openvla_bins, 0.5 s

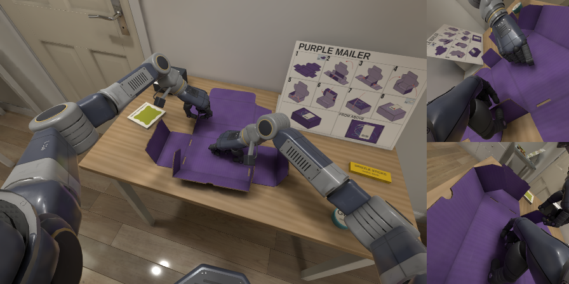R 45 59 725, 0 61 80, -92 -31 24, 29, tips 14 16 107, 16 78 107, 6 44 74, -10 40 66, -22 39 59. L -50 -88 770, 5 53 84, -99 -8 11, 4, tips 18 -31 107, 19 -57 108, 7 -43 74, -10 -40 66, -21 -39 59. Base. Head 12 52. Camera 1386, 0 -62 -79

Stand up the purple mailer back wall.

128 128 128 128 128 128 92 128 128 128 128 128 128 128 128 128 128 128 128 128 128 128 113 125 130 134 129 136 1 128 123 128 129 131 127 128 128 128 128 128 128 128 128 128 128 128 128 128 128
